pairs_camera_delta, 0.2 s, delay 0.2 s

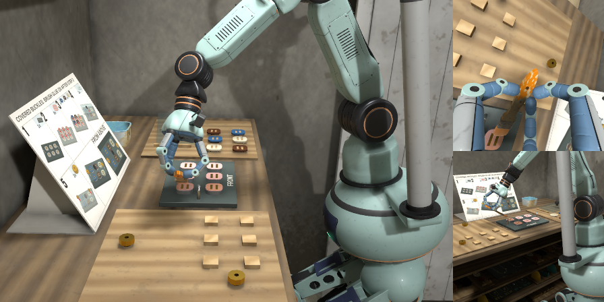R -115 57 1034, -16 96 -21, -99 -15 6, 18, tips 0 -24 132, 14 8 129, -7 8 129. Base. Camera 539, 3 -93 -36

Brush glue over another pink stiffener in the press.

position x=-7 y=-17 z=+37 rotation rx=-3.5 ry=-0.2 rz=+3.8 grip=-15 thumb thumb_x=+0 thumb_y=+15 thumb_z=-9 index index_x=-2 index_y=-10 index_z=-5 middle middle_x=+1 middle_y=-15 middle_z=-7 | base forward=+0 left=+0 turn_left=+0.0
